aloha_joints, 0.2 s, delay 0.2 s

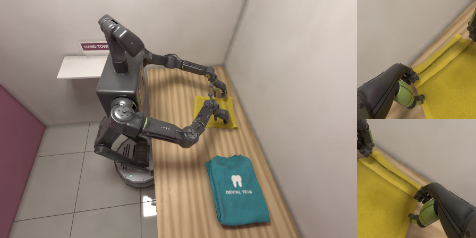R joints 68 8 -87 68 32 -63 73, 611 30 71, 7 5 -100, 100 1 7, 42, tips 15 18 125, 21 76 125, 4 76 125, -13 76 121, -27 78 109. L joints 49 37 -49 73 46 -52 20, 639 254 72, 6 -6 -100, -99 15 -7, 42, tips 15 -18 124, 21 -75 126, 4 -76 125, -12 -76 122, -28 -78 109. Torso joints 462. Base. Camera 233 -625 1020, 7 56 -82, 100 -2 7
[0.860, 0.644, -0.852, 1.282, 0.801, -0.915, 0.342, 0.44, 0.015, -0.018, 0.124, 0.021, -0.075, 0.126, 0.004, -0.076, 0.125, -0.012, -0.076, 0.122, -0.028, -0.078, 0.109, 1.195, 0.135, -1.515, 1.193, 0.554, -1.100, 1.281, 0.44, 0.015, 0.018, 0.125, 0.021, 0.076, 0.125, 0.004, 0.076, 0.125, -0.013, 0.076, 0.121, -0.027, 0.078, 0.109, 0.462, 0.000, 0.000, 0.000]

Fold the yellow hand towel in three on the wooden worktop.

[0.826, 0.659, -0.853, 1.294, 0.809, -0.899, 0.334, 0.44, 0.015, -0.018, 0.124, 0.021, -0.075, 0.126, 0.004, -0.076, 0.126, -0.013, -0.076, 0.121, -0.028, -0.078, 0.109, 1.167, 0.138, -1.520, 1.201, 0.538, -1.094, 1.296, 0.44, 0.015, 0.018, 0.125, 0.021, 0.076, 0.125, 0.004, 0.075, 0.125, -0.012, 0.075, 0.122, -0.027, 0.078, 0.109, 0.462, 0.000, 0.000, 0.000]
